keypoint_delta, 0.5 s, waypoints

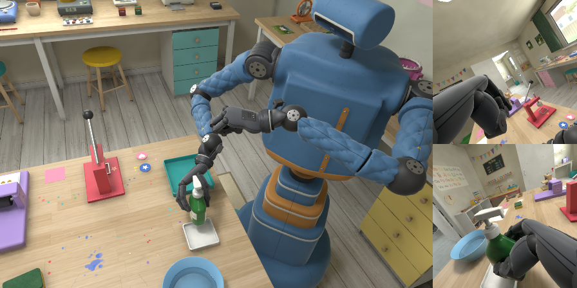R -13 833 620, 28 55 -79, -95 1 -33, 43, tips 17 16 124, 26 75 125, 6 75 125, -15 74 121. L 34 587 704, -60 79 16, 80 60 5, 0, tips 24 -44 80, 24 -48 124, 6 -44 75, -13 -40 67. Camera 938, 4 67 74, 100 -6 0

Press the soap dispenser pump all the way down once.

R507501452501499504532499507t504538489i498479495m500487496r501494498 L500500500500499501500499501t500500500i500500500m500500500r500500500
